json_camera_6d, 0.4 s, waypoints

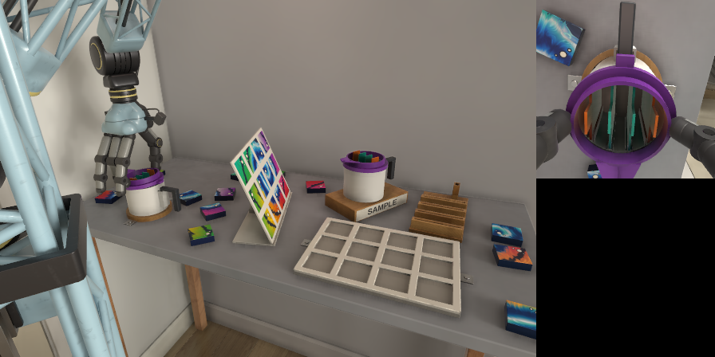R -322 -17 873, 6 92 38, -39 37 -85, 84, tips 0 -59 176, 30 95 176, 0 48 177, -30 95 176. Base. Camera 420, -5 -92 -39
{"arm": {"position": [-0.322, -0.017, 0.873], "rotation": [0.921, 0.099, -0.376, -0.385, 0.369, -0.846], "gripper": 0.084, "thumb": [0.000, -0.059, 0.176], "index": [0.030, 0.095, 0.176], "middle": [0.000, 0.048, 0.177], "ring": [-0.030, 0.095, 0.176]}, "base": [0.000, 0.000, 0.000]}

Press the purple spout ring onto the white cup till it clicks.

{"arm": {"position": [-0.321, -0.013, 0.873], "rotation": [0.925, 0.102, -0.366, -0.377, 0.373, -0.848], "gripper": 0.069, "thumb": [0.000, -0.041, 0.175], "index": [0.030, 0.095, 0.176], "middle": [0.000, 0.022, 0.173], "ring": [-0.030, 0.095, 0.176]}, "base": [0.000, 0.000, 0.000]}
